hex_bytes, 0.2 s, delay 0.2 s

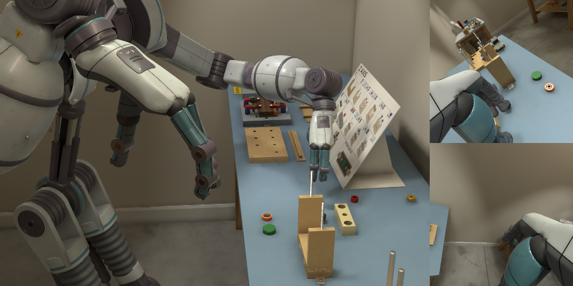R -81 345 672, 1 100 0, 85 -1 -53, 119, tips 21 -14 152, 30 130 154, 6 130 155. L 261 784 1473, -1 100 2, 4 -2 100, 39, tips 21 -28 153, 34 -87 155, 9 -88 154. Base. Camera 1696, -1 42 91, 100 3 0

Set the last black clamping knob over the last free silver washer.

80080080080080080000080080080080080080080080080083B6858CB7ED8096B4ABE800800800800800800800800800800800800
